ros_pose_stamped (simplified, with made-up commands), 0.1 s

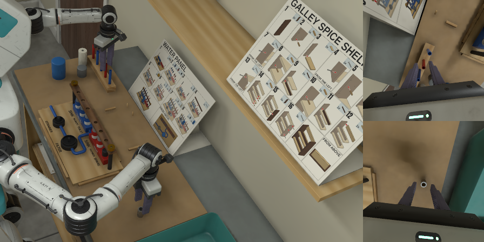R 458 -389 82, 0 0 -100, 1 -100 0, 48. L 618 320 113, 0 0 -100, -86 -50 0, 37. Base. Camera -77 -1211 1452, 44 57 -69, 87 -48 15
right_pose: {position: {x: 0.4584, y: -0.3887, z: 0.0816}, orientation: {x: 1.000, y: 0.004, z: 0.000, w: 0.001}}
right_gripper: {position: 0.0484}
left_pose: {position: {x: 0.6175, y: 0.3201, z: 0.1126}, orientation: {x: 0.867, y: -0.498, z: 0.001, w: 0.001}}
left_gripper: {position: 0.0370}
base: {forward: 0.0000, left: 0.0000, turn_left: 0.000}

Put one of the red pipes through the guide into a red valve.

right_pose: {position: {x: 0.4583, y: -0.3887, z: 0.0815}, orientation: {x: 1.000, y: 0.004, z: 0.000, w: 0.001}}
left_pose: {position: {x: 0.6177, y: 0.3200, z: 0.1002}, orientation: {x: 0.867, y: -0.498, z: 0.002, w: 0.001}}
base: {forward: -0.0001, left: 0.0000, turn_left: 0.000}
